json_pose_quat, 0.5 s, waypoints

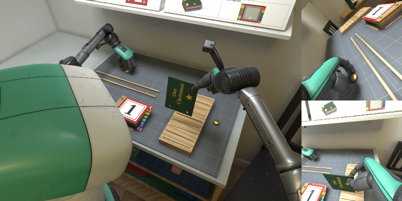R 535 89 220, -29 59 -76, 95 28 -14, 0, tips 15 40 124, 16 53 125, 6 45 63, -10 42 56, -22 41 51. L 525 569 23, -1 1 -100, -43 90 1, 32, tips 15 -23 125, 24 -70 126, 7 -70 125, -10 -40 66, -21 -39 59. Base. Camera 142 -237 667, 38 59 -71, 81 -59 -6
{"right": {"position": [0.535, 0.089, 0.220], "rotation": [0.314, -0.580, -0.736, -0.152], "gripper": 0.000, "thumb": [0.015, 0.040, 0.124], "index": [0.016, 0.053, 0.125], "middle": [0.006, 0.045, 0.063], "ring": [-0.010, 0.042, 0.056], "little": [-0.022, 0.041, 0.051]}, "left": {"position": [0.525, 0.569, 0.023], "rotation": [0.003, 0.219, -0.976, -0.004], "gripper": 0.032, "thumb": [0.015, -0.023, 0.125], "index": [0.024, -0.070, 0.126], "middle": [0.007, -0.070, 0.125], "ring": [-0.010, -0.040, 0.066], "little": [-0.021, -0.039, 0.059]}, "base": [0.000, 0.000, 0.000]}

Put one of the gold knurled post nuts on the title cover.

{"right": {"position": [0.480, 0.122, 0.201], "rotation": [0.438, -0.672, -0.578, -0.150], "thumb": [0.016, 0.052, 0.120], "index": [0.019, 0.042, 0.120], "little": [-0.021, 0.040, 0.051]}, "left": {"position": [0.525, 0.569, 0.018], "rotation": [0.002, 0.219, -0.976, -0.004], "gripper": 0.007, "thumb": [0.015, -0.034, 0.124], "index": [0.024, -0.063, 0.125], "middle": [0.007, -0.063, 0.124], "ring": [-0.010, -0.040, 0.064], "little": [-0.020, -0.039, 0.059]}}
